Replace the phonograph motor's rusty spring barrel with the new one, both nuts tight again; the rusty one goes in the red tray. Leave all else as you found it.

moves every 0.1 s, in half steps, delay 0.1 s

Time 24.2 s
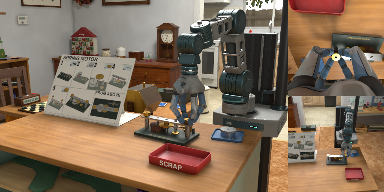C513 R539583526500600500462500593025t500478658i522500658m500522658r478500658e585500579

R500500500500384500500t500514493i481500490m500480490r518500491
R500500502500384500500
R500498502500386500500
R500498500500386500500r516500492
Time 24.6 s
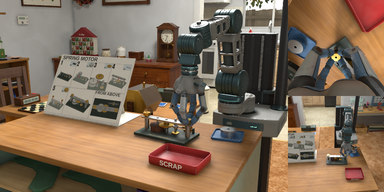C513 R539583526500600500406500534021t500480657i520500657m500521657r480500657e582499581

R500498500500386500500
R498498500500384498500
R498498500500384498500
R500498500500386500500
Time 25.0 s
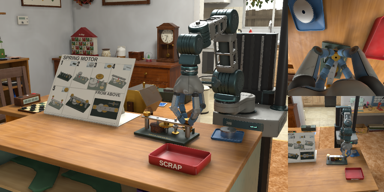C513 R539583526500600500412500453021t500480657i520500657m500521657r479500657e579499583

R500498500500386500500e480500516
R498498500500386500500
R498498500500386500500
R500498500500386500500
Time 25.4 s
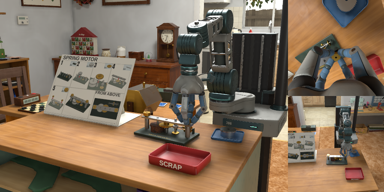C513 R539583526500600500476500403021t500480657i520500657m500521657r480500657e575499586

R500498500500386500500
R500498500500386500500
R500498500500386500500
R500498500500384500500
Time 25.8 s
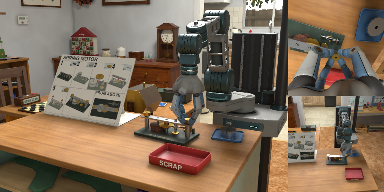C513 R539583526500600500555500417021t500480657i520500657m500521657r479500657e573500588

R500498500500384500500
R500498500500386500500
R500498500500386500500
R500498500500386500500t500509496i487500494m500485493r512500494
